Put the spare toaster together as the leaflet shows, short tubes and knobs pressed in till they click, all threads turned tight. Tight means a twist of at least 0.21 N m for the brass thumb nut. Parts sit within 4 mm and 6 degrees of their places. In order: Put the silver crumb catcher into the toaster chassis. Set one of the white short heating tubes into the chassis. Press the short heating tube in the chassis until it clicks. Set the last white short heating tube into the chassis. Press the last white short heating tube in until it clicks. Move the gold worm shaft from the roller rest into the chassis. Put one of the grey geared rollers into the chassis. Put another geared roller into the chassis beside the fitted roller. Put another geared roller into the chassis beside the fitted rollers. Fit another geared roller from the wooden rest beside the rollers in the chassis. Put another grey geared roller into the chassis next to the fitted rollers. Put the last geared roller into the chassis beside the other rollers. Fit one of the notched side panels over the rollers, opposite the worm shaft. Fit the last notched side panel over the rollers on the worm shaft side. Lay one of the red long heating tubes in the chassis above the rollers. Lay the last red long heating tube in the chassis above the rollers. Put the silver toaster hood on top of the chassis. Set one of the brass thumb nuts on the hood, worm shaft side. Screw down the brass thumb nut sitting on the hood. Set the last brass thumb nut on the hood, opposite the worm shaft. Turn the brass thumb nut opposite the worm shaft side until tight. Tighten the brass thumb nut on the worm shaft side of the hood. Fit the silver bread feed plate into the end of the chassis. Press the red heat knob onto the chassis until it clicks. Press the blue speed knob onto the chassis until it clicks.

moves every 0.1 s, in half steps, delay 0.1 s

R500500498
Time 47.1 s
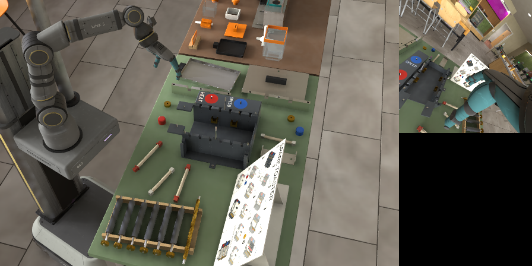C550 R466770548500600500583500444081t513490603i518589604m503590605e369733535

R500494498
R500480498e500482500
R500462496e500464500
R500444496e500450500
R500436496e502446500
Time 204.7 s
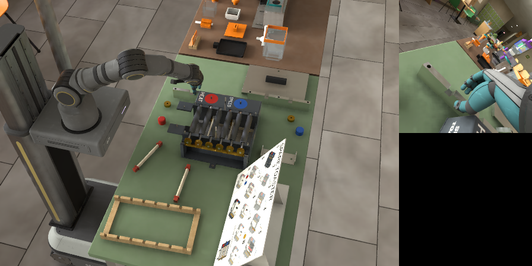C550 R488849603500600500522500598026t512520604i518559605m503559605e441752535

hold
hold
Rt500502500i500498500m500497500
R500500500t500504500i500496500m500495500
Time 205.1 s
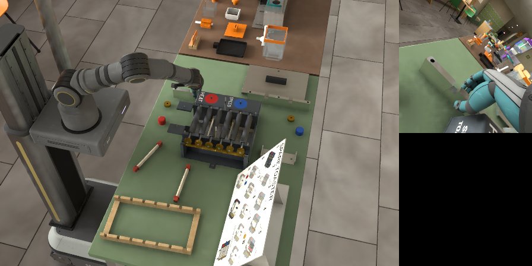C550 R488853603500600500522500598026t512520604i518559605m503559605e442755535

Rm500495500
Rt500504500i500496500m500495500
Rt500503500i500496500m500495500
Rt500503500i500496500m500495500
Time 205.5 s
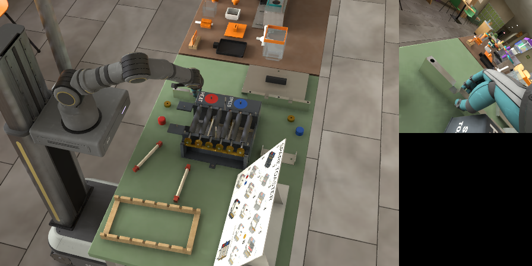C550 R488853603500600500522500598018t512524604i518555605m503554605e442755535

Rt500503500i500496500m500497500
Rt500503500i500496500m500501499
Rt500499500i500496500
Rt500502499i500499499m500497499
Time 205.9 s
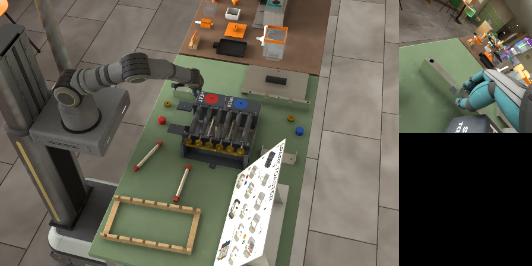C550 R488853603500600500522500598012t513526604i518551605m503551606e442755535

Rt501507498i499496498m500495499
Rt501512497i499494498m501494499
Rt501512497i499494498
R494498498i500494498
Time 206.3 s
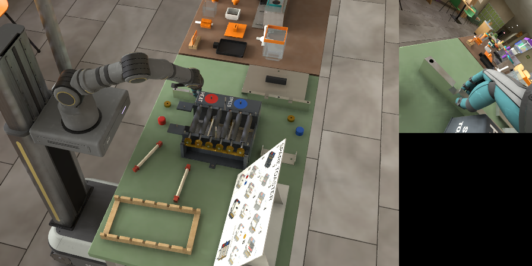C550 R488853603500600500522500598010t513527604i517550605m503550605e442755535

R486498500m500495498
R476498504
R470498505
R468498505
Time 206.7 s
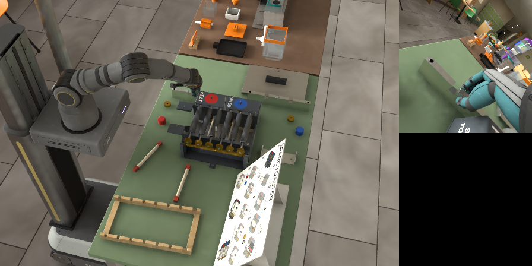C550 R486853603500600500522500598010t513527604i518550605m504550605e442754535

R468498505
R474500504
R480498504t501508497i500495498m500496498
R488498502t500503499i500498499m500499499
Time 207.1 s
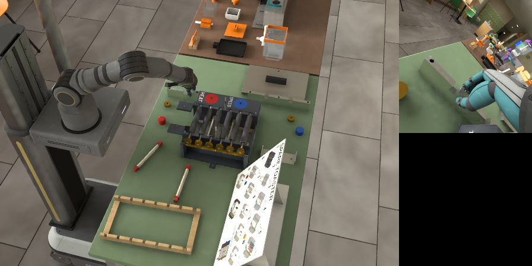C550 R481853604500600500522500598010t513527604i518550605m503550605e441752535

Rt500499500i500501500m500501500
Rt500499500i500502500m500502500
Rt500498500i500502500m500502500
Rt500498500i500503500m500503500
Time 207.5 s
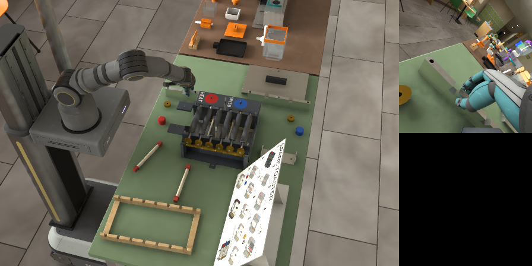C550 R480853605500600500522500598013t512525604i518551605m503551605e441752535

Rt500495500i500506500m500507500
Ri500506500
hold
hold
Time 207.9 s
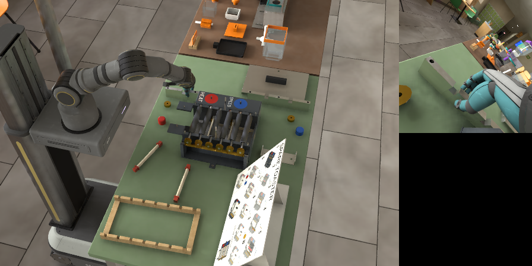C550 R480853605500600500522500598025t512521604i518558605m503558605e441752535

R502500498
R512500494
R524500492
R534498491
R538498489
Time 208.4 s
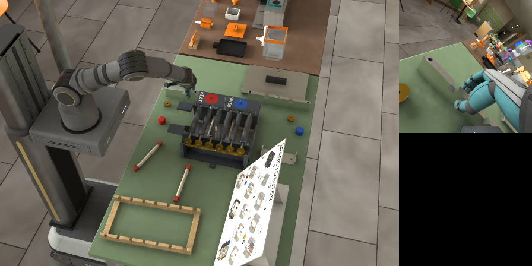C550 R481853604500600500522500598025t512520604i518558605m503558605e441752535

R528498491
hold
hold
hold
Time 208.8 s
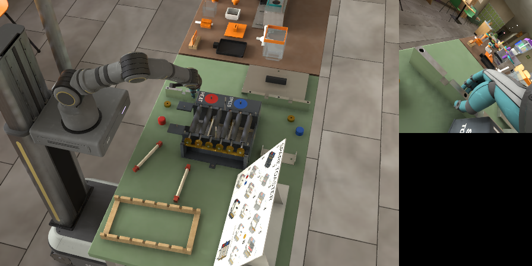C550 R486853603500600500522500598025t512520604i518558605m503558605e442754535

hold
R502500498
R502500496502502500500t500502500i500499500m500497500
Rt500505500i500497500m500495500
R502498498m500495500
Rt500504500i500496500m500495500
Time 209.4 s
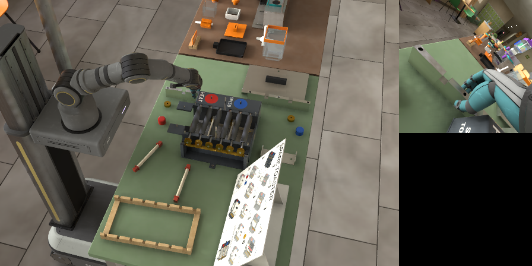C550 R487853603500600500523500597020t512523604i518556605m503555605e442755534

Rt500503500i500496500m500495500
Rt500503500m500495500
Rt500503500i500496500m500495500
Rt500499500i500496500m500500499
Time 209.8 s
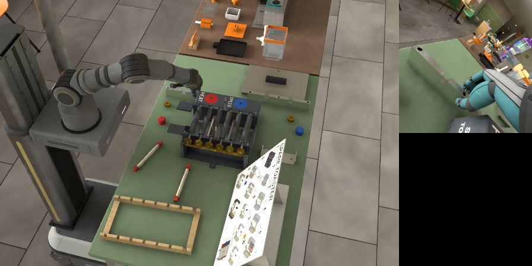C550 R487853603500600501523499597013t512526604i518553605m503551606e442755534

Ri500496500
hold
Rt501507498m500496499
Rt501513497i499495498m500494499
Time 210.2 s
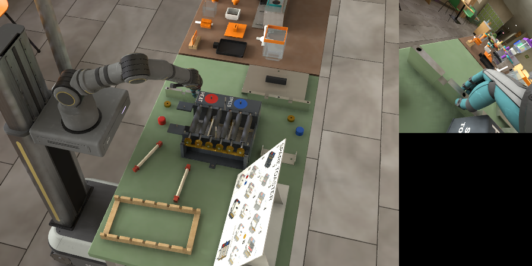C550 R487853603500600501523499597013t512525604i518549605m503551605e442755534

Rt502517495i499493497m500493498
Ri499492497
hold
hold
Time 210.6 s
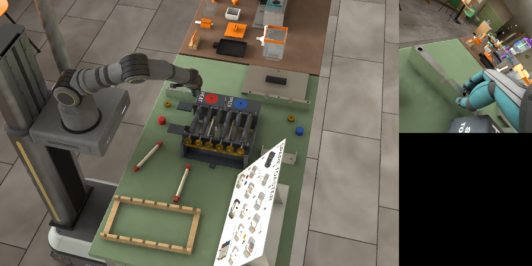C550 R487853603500600501523499597009t513528604i518549605m503549605e442755534

R500480498t501514495
R500458498
R500426498
R498398498
